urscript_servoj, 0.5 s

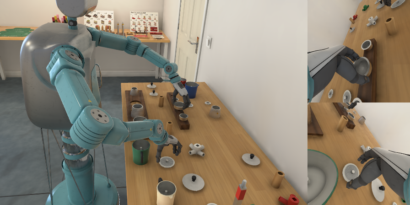R joints 60 69 -87 109 46 -32 31, 448 -290 842, 0 0 -100, 89 46 0, 80, tips 15 -1 125, 21 94 126, 4 94 126. L joints 81 26 -98 64 96 -36 -20, 600 106 873, 0 0 -100, -61 79 0, 59, tips 15 -7 124, 21 -82 125, 4 -81 125. Torso joints 340. Base. Camera 242 -1055 1532, 15 87 -48, 99 -14 5
servoj([1.0402, 1.1990, -1.5125, 1.9051, 0.8072, -0.5570, 0.5488]) # right
rq_move(41) # right
set_thumb([0.015, -0.001, 0.125]) # right
set_index([0.021, 0.094, 0.126]) # right
set_middle([0.004, 0.094, 0.126]) # right
servoj([1.4056, 0.4499, -1.7048, 1.1181, 1.6767, -0.6211, -0.3496]) # left
rq_move(98) # left
set_thumb([0.015, -0.007, 0.124]) # left
set_index([0.021, -0.082, 0.125]) # left
set_middle([0.004, -0.081, 0.125]) # left
set_torso([0.340])
set_base([0.000, 0.000, 0.0000])

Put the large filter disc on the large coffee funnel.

servoj([1.0356, 1.1926, -1.5142, 1.8940, 0.8040, -0.5505, 0.5480]) # right
rq_move(80) # right
set_thumb([0.016, 0.007, 0.125]) # right
set_index([0.021, 0.088, 0.126]) # right
set_middle([0.004, 0.085, 0.126]) # right
servoj([1.5800, 0.5451, -1.7740, 1.4778, 1.5430, -0.6684, -0.0522]) # left
rq_move(139) # left
set_thumb([0.016, -0.018, 0.124]) # left
set_index([0.021, -0.076, 0.125]) # left
set_middle([0.005, -0.076, 0.124]) # left
set_base([0.000, 0.000, 0.0003])
